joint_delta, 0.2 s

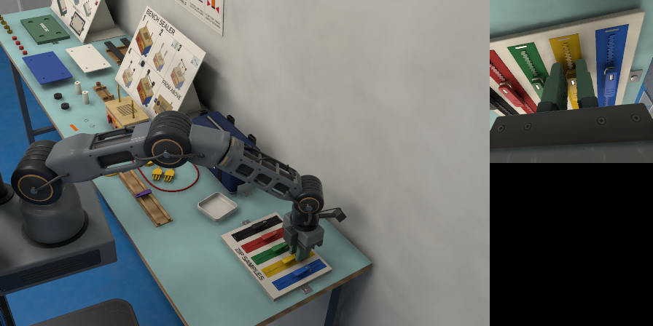R joints 28 62 57 0 60 145, 596 -281 33, 1 -1 -100, 13 -99 1, 15. Torso joints 475. Base. Camera 22 -1050 1042, 37 70 -61, 90 -43 5

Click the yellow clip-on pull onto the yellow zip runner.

R500500500501500500508 B500500500
